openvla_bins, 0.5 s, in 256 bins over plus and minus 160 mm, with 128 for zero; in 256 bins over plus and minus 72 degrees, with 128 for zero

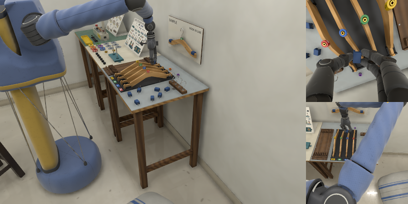R 0 -313 1771, 8 85 52, 11 -53 84, 18, tips 0 -21 176, 15 20 178, -15 20 178. Base. Camera 1651, -4 -84 -54

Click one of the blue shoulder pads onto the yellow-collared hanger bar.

142 90 211 127 97 103 6 128 128 128 128 128 128 128 128 128 128 128 128
